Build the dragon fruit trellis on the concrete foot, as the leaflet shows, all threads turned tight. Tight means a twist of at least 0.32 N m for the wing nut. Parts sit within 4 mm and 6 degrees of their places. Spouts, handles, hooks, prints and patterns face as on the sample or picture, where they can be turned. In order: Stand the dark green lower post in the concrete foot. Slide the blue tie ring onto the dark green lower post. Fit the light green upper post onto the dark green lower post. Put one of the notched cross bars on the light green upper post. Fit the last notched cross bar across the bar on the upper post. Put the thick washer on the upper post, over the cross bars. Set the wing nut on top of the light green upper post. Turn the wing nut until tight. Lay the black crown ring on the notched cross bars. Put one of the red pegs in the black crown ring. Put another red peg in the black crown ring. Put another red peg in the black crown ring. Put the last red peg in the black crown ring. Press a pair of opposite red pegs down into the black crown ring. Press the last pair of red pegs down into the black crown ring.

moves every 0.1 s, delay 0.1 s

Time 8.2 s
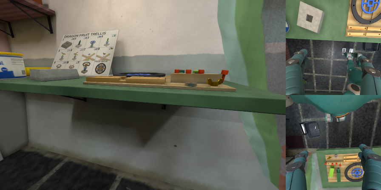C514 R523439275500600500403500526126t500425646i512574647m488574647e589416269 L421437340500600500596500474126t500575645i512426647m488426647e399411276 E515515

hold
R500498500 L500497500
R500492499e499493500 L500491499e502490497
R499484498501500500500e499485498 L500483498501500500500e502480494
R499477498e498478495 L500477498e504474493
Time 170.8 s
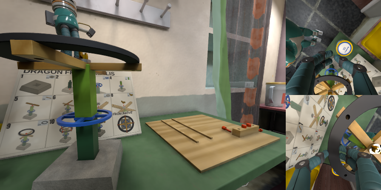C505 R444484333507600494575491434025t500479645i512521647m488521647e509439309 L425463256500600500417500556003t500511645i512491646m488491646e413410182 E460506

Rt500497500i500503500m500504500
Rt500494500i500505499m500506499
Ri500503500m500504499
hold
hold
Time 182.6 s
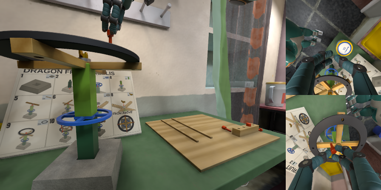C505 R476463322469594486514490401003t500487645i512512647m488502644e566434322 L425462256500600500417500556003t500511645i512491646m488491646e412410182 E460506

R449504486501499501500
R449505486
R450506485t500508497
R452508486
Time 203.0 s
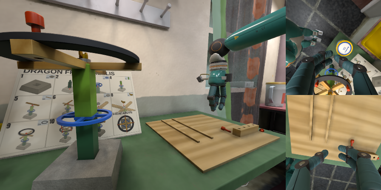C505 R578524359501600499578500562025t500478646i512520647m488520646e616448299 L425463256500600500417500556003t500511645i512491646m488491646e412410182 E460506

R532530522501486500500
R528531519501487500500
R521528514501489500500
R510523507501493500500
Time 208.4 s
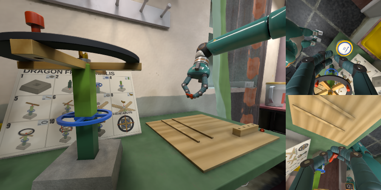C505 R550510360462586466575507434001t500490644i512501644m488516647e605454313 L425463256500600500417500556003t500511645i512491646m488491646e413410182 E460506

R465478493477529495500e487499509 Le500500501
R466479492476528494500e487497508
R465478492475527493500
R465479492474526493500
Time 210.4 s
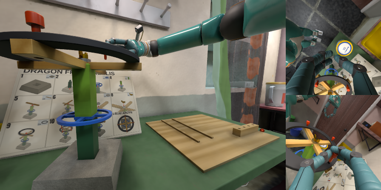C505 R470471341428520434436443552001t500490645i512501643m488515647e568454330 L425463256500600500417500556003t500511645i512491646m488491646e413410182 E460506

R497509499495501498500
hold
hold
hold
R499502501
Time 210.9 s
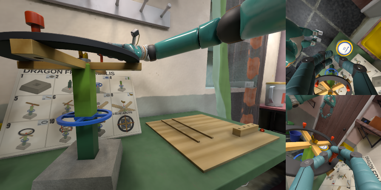C505 R468473340427517434436449557001t500490645i512501643m488515647e567456330 L425463256500600500417500556003t500511645i512491646m488491646e413410182 E460506

R497504502499500499500
R496505502
R497504501
R498502501
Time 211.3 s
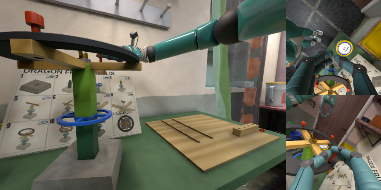C505 R467475341427517434435450558001t500490645i512501643m488515647e565457331 L425463256500600500417500556003t500511645i512491646m488491646e412410182 E460506

hold
R500500500
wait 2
R500502500
R500504500499500500500
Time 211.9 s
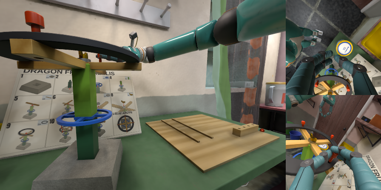C505 R466475341427517434435450558001t500490645i512501643m488515647e565457331 L425463256500600500417500556003t500511645i512491646m488491646e412410182 E460506

R500505500499498500500
R500503500500496500500
R500503501500492500500
R499503501500488500500
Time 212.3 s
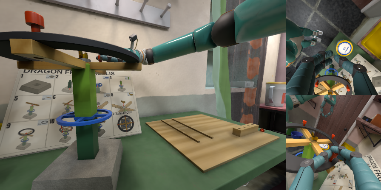C505 R467477341429517431434451556001t500490645i512501643m488515647e563459331 L425463256500600500417500556003t500511645i512491646m488491646e412410182 E460506

R498503501500489500500
R499502500500491500500
R501502500
R500503500500498500500
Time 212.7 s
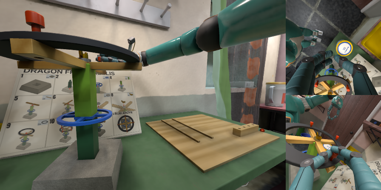C505 R467478341441517421426451545001t500490645i512501643m488515647e551462332 L425463256500600500417500556003t500511645i512491646m488491646e413410182 E460506

hold
hold
hold
Rt500504499m500494498
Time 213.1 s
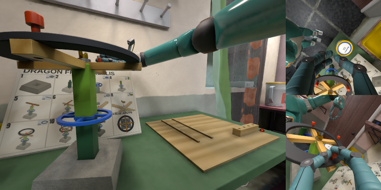C505 R466479341442517420425451544001t500490645i512501643m488515647e549463332 L425463256500600500417500556003t500511645i512491646m488491646e412410182 E460506

Rt500501500i500499500m500499500
Rt500499500i500502500m500502500
Rt500497499i500504500m500503499
Rt500496499i500505500m500503499
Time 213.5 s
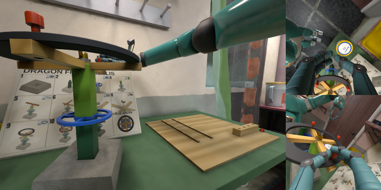C505 R466479341442517420425451544003t500489646i512501643m488517647e549463332 L425463256500600500417500556003t500511645i512491646m488491646e412410182 E460506

Rt500491500i500513502m500507500
Ri500514502m500505500
Ri500512502m500501500
R500501500t500497500i500507501m500498500
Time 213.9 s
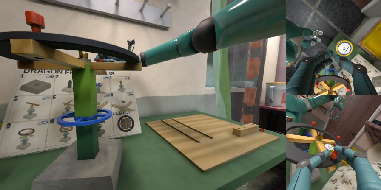C505 R466479341442517420425451544019t500481645i512512645m488523646e549463332 L425463256500600500417500556003t500511645i512491646m488491646e412410182 E460506

Rt500497500i500504501
hold
Ri500502501
R502496502501500501500
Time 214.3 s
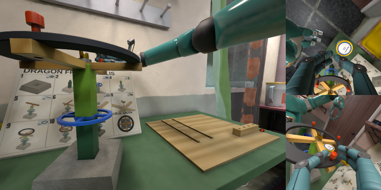C505 R467479342442517420425451544024t500479645i512519646m488521646e549463332 L425463256500600500417500556003t500511645i512491646m488491646e412410182 E460506

R506488507
R515484511505499503500
R526487513512497506500t500501500
R536496513517496509500
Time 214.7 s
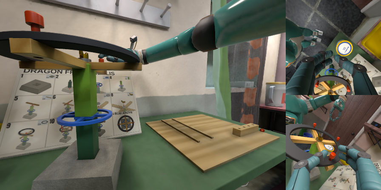C505 R470475344443519420425448541026t500477645i512520647m488521646e549461332 L425463256500600500417500556003t500511645i512491646m488491646e413410182 E460506

R543508510520495510500
R547517507520494510500
R547519506520493509500e536493496
R547519506520492509500
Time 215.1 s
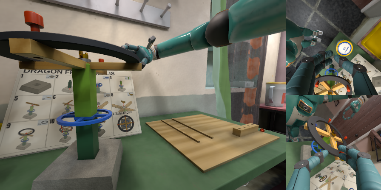C505 R488478349445533423432429518025t500478645i512520647m488521646e561459331 L425463256500600500417500556003t500511645i512491646m488491646e412410182 E460506

R546517506520492509500
R547519507520491509500
R547519507519490508500
R546518506519489508500
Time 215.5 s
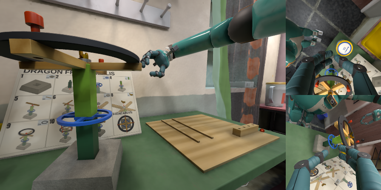C505 R509486352448548429443419487025t500478645i512520647m488521646e576457328 L425463256500600500417500556003t500511645i512491646m488491646e412410182 E460506

R546518506519489507500
R547518506519488507500
R547519506518487507500
R546519506518486506500
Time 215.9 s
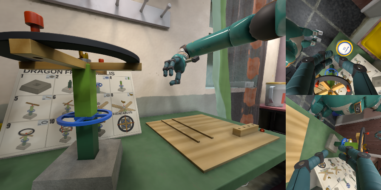C505 R530495355453562436458421455025t500478645i512520647m488521646e588456324 L425463256500600500417500556003t500511645i512491646m488491646e412410182 E460506

R546518506518486505500
R546518506518486505500
R546519506517485505500
R546519506516484504500
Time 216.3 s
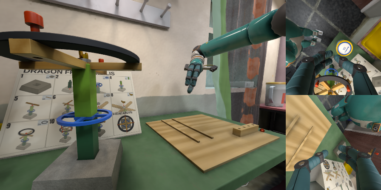C505 R551503358460574446477434428025t500478645i512520647m488521646e598456319 L425463256500600500417500556003t500511645i512491646m488491646e413410182 E460506

R546518506516483504500
R546518506516483503500
R546519506516483502500
R547519506516482502500
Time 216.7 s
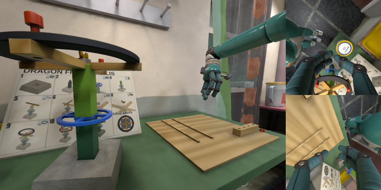C505 R571511360467583455501453412025t500478645i512520647m488521646e605455314 L425463256500600500417500556003t500511645i512491646m488491646e412410182 E460506

R547519506515481502500
R546519507514481501500
R546519507514481500500
R546519506514481499500
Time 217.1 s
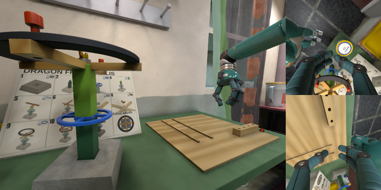C505 R592520363476591467528474408025t500478645i512520647m488521646e609454309 L425463256500600500417500556003t500511645i512491646m488491646e412410182 E460506

R546518506514481499500
R546518506513480498500
R546519506512480497500
R546519506511480497500
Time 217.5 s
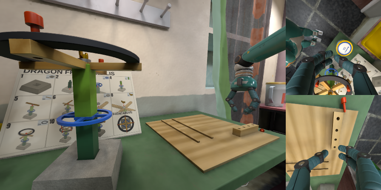C505 R613528366485597480554491416025t500478645i512520647m488521646e612454307 L425463256500600500417500556003t500511645i512491646m488491646e412410182 E460506

R546519506511479496500
R543520506511480495500
R540523506510481495500
R530524504508484495500
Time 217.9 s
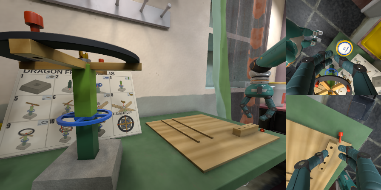C505 R634537369494600492577500436025t500478645i512520647m488521646e613456307 L425463256500600500417500556003t500511645i512491646m488491646e412410182 E460506

R515521502505490497500
R504515501502495498500
hold
R500501500
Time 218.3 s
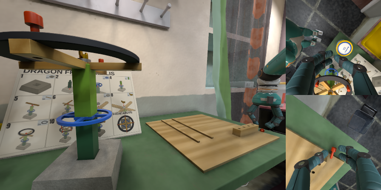C505 R642546370499600499586500450025t500478645i512520647m488521646e613459308 L425463256500600500417500556003t500511645i512491646m488491646e412410182 E460506

hold
hold
R501504501501498500500
R502507501501496500500
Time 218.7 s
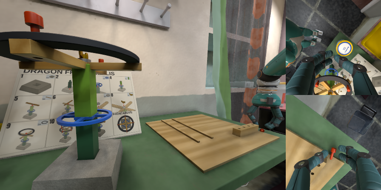C505 R642547370500600500587500450025t500478645i512520647m488521646e613459308 L425463256500600500417500556003t500511645i512491646m488491646e412410182 E460506

R502509500500497500500
R501510500
R500509501
R500505501
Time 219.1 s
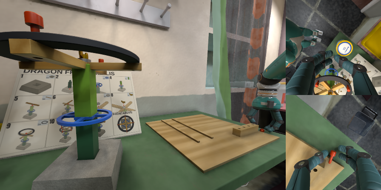C505 R643551370500600500588500453025t500478645i512520647m488521646e612462309 L425463256500600500417500556003t500511645i512491646m488491646e412410182 E460506

R500503500
hold
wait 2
Rt500504500i500495500m500496500
hold
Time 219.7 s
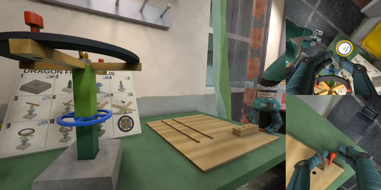C505 R643552370500600500588500453025t500478645i512520647m488521646e612463310 L425463256500600500417500556003t500511645i512491646m488491646e412410182 E460506

Rt500504500i500495500m500495500
Rt500504500i500495500m500495500
Rt500504500i500495500m500495500
Rt500504500i500495500m500495500
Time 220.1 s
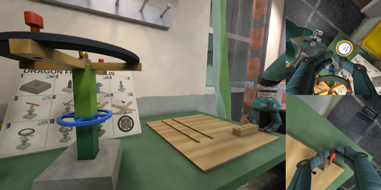C505 R643552370500600500588500453015t500483645i512515647m488516646e612463310 L425463256500600500417500556003t500511645i512491646m488491646e412410182 E460506

Rt500504500i500494500m500495500
Rt500499500i500494500m500501500
Ri500494500m500501500
Rt500504499i500498499m500496499
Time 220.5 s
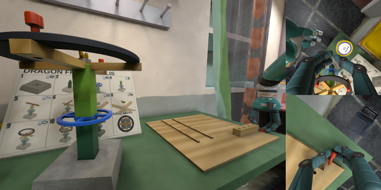C505 R643552370500600500588500453008t500485646i512508647m488513647e612463310 L425463256500600500417500556003t500511645i512491646m488491646e413410182 E460506

Rt500508498i500497498m500492498
Rt500512496i500495497m500490497
Ri500495497m500489496
R500500500t500510496i500496498m500487495
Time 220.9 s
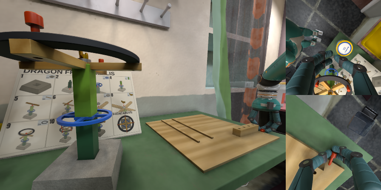C505 R643552370500600500588500453004t500488645i512504645m488513647e612463310 L425463256500600500417500556003t500511645i512491646m488491646e413410182 E460506

hold
hold
R500493500
R500486500
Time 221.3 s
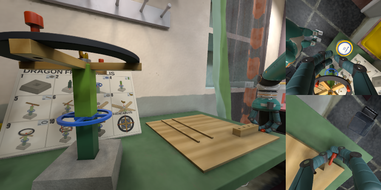C505 R643551370500600500588500453001t500489645i512500643m488514648e612463310 L425463256500600500417500556003t500511645i512491646m488491646e412410182 E460506

R500481500499501501500
R499479499498504502500
R491476496495511504500
R481475492492517506500
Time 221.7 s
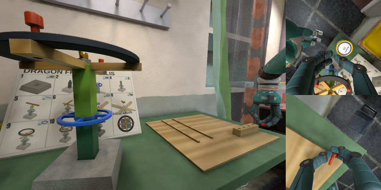C505 R642543370498600498586501449001t500489645i512500643m488514648e612460308 L425463256500600500417500556003t500511645i512491646m488491646e412410182 E460506

R472477489490519507500
R466481487488520507500
R464482486487521506500
R463482486487521505500
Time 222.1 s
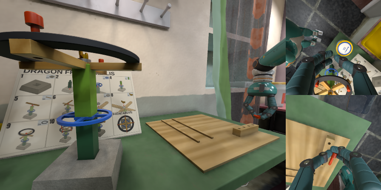C505 R629533365486598485567498426001t500489645i512500643m488514648e613456307 L425463256500600500417500556003t500511645i512491646m488491646e413410182 E460506

R463482486486520504500
R463483486485520504500
R464483487485520504500
R464482487485519503500
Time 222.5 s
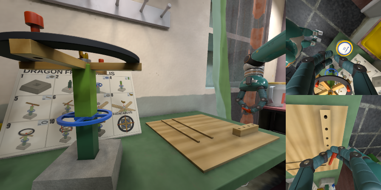C505 R612525359474592471542484410001t500489645i512500643m488514648e614453305 L425463256500600500417500556003t500511645i512491646m488491646e413410182 E460506

R465483486484518502500t500508497m500486494
R464483486483518501500
R464483486482518500500
R464483486482517500500
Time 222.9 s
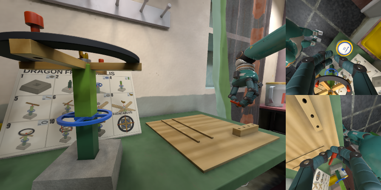C505 R596517352462583459516462409001t500489645i512500643m488514647e614451304 L425463256500600500417500556003t500511645i512491646m488491646e412410182 E460506

R464483487482516500500
R464482487481516499500
R464483486480515498500
R464483486480514497500
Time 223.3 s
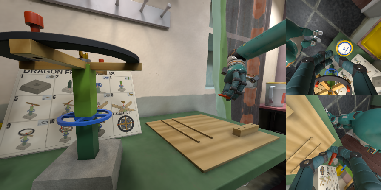C505 R580509346452571448494439421001t500489645i512500643m488514647e613450304 L425463256500600500417500556003t500511645i512491646m488491646e413410182 E460506

R463483487480514497500
R463483487479513497500
R464483486479512496500
R464483486479512495500
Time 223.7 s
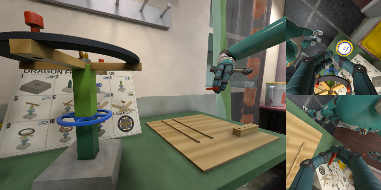C505 R563501340444556439476419447001t500489645i512500643m488514647e613450305 L425463256500600500417500556003t500511645i512491646m488491646e413410182 E460506

R464483486478511495500
R464483486477510495500
R464484487478508495500
R464484487478507494500
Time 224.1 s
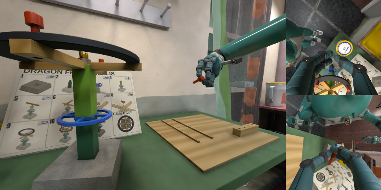C505 R547493333438540432462409481001t500489645i512500643m488514647e612451306 L425463256500600500417500556003t500511645i512491646m488491646e413410182 E460506

R463483486477507494500
R464483486477506494500
R464483486477505494500
R463483486477504493500
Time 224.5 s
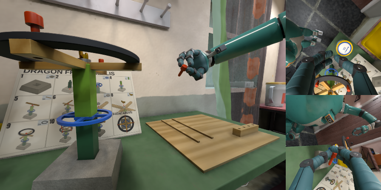C505 R530485327434522428454413516001t500489645i512500643m488514647e610453309 L425463256500600500417500556003t500511645i512491646m488491646e412410182 E460506

R463484486477503493500e490504510
R464484486477502493500e489503510
R464483486477501493500
R463484486476500493500
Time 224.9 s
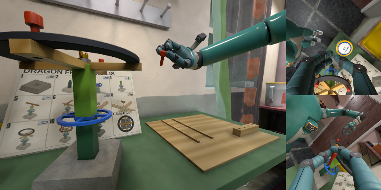C505 R514477320433503426446430546001t500489645i512500643m488514647e606455313 L425463256500600500417500556003t500511645i512491646m488491646e413410182 E460506

R464485486477499494500
R468491488480499494500
R478501492486499496500
R489509496492499498500
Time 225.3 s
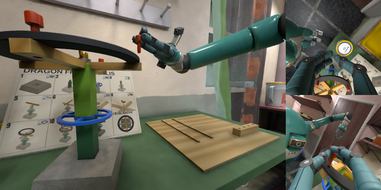C505 R499472315434486427439453564001t500489645i512500643m488514647e599459319 L425462256500600500417500556003t500511645i512491646m488491646e412410182 E460506

R497509499
R500503500
Rt500507497m500485494
hold
hold
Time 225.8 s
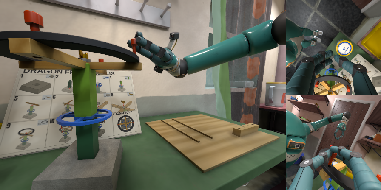C505 R497474314434483427438457566001t500489645i512500643m488513647e597461320 L425462256500600500417500556003t500511645i512491646m488491646e412410182 E460506

R499502500
R498504501501500502500
R498506501
R499506500501500501500
R500505500503501500500
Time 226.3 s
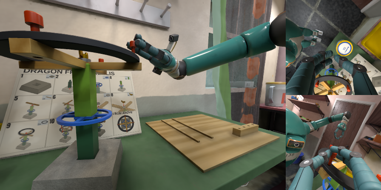C505 R497476314434483427439455565001t500489645i512500643m488513647e596462321 L425463256500600500417500556003t500511645i512491646m488491646e412410182 E460506

R501504500505501500500
R501504499504500501500
R500504500
R499503500
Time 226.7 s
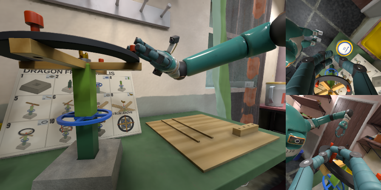C505 R497478314434486426440452563001t500489645i512500643m488513647e596462321 L425462256500600500417500556003t500511645i512491646m488491646e412410182 E460506

hold
hold
hold
Rt500504499m500492497
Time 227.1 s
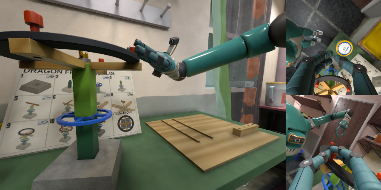C505 R497479314434486426440451563001t500489645i512500643m488513647e596462321 L425462256500600500417500556003t500511645i512491646m488491646e412410182 E460506

Rt500501500m500499500
Rt500499500i500502500m500502500
Rt500497499i500503500m500503499
Rt500496499i500505500m500503499
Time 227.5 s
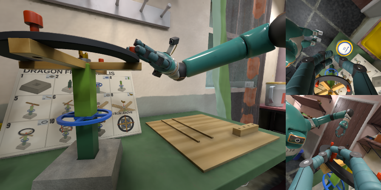C505 R497479314434486426440451563004t500487646i512501643m488515648e596462321 L425463256500600500417500556003t500511645i512491646m488491646e412410182 E460506

Rt500497500
Ri500507501m500501500
Ri500508502m500499500
Ri500508503m500498500
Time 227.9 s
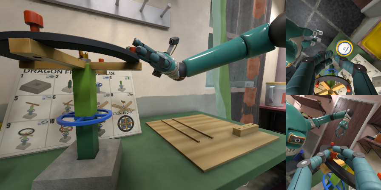C505 R497479314434486426440451563011t500484645i512507644m488517647e596462321 L425463256500600500417500556003t500511645i512491646m488491646e412410182 E460506

Ri500506502
R502497502
R504491504i500502501
R504487505
